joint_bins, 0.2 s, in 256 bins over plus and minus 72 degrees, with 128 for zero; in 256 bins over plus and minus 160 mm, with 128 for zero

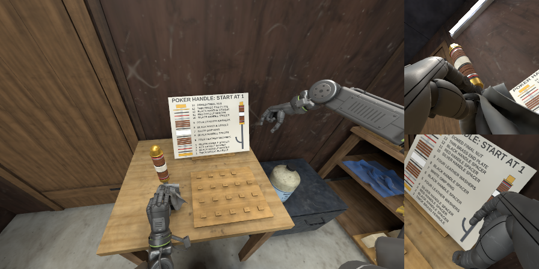R joints 112 77 -105 91 114 -61 2, 522 -371 247, -9 33 -94, 97 26 0, 28, tips 13 11 105, 12 68 105, 5 36 62, -8 34 55, -18 33 50. L joints 2 31 -62 117 -113 -66 108, 400 53 127, 99 -10 -4, -4 1 -100, 0, tips 11 -33 105, 21 -41 105, 6 -43 106, -9 -36 47, -18 -35 43. Torso joints 661. Base. Camera 135 -19 563, 77 -16 -62, -21 -98 0

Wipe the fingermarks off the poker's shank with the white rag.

128 128 128 128 128 128 128 89 128 128 128 128 128 128 128 128 128 128 128 128 128 128 128 128 128 128 127 127 127 129 0 128 128 128 128 128 128 128 128 128 128 128 128 128 128 128 128 128 128 128
